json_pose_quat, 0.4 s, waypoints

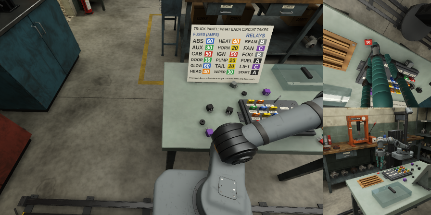R 316 -515 87, -4 1 -100, -95 32 4, 46. Base. Head 2 54. Camera 13 171 646, 59 2 -81, 3 -100 0
{"arm": {"position": [0.316, -0.515, 0.087], "rotation": [0.013, 0.583, -0.812, -0.018], "gripper": 0.046}, "base": [0.000, 0.000, 0.000], "head": [0.030, 0.936]}

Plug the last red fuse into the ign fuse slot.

{"arm": {"position": [0.307, -0.553, 0.047], "rotation": [0.003, 0.499, -0.866, -0.001]}, "head": [0.028, 0.936]}
